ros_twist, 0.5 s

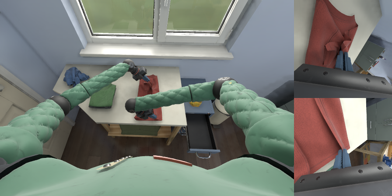R 496 -51 813, -3 -67 -74, -2 -74 67, 2. L 805 -7 843, -2 -67 -74, 13 -74 66, 3. Base. Head 0 57. Camera 135 1 1637, 53 0 -85, 0 -100 0

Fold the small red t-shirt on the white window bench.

right_twist: {linear: {x: 0.000, y: -0.012, z: 0.007}, angular: {x: 0.17, y: -0.01, z: 0.00}}
right_gripper: {position: 0.000}
left_twist: {linear: {x: 0.000, y: -0.058, z: 0.025}, angular: {x: 0.25, y: -0.06, z: -0.10}}
left_gripper: {position: 0.001}
cmd_vel: {linear: {x: 0.000, y: 0.000}, angular: {z: 0.000}}
head: {pan: 0.00, tilt: 0.00}
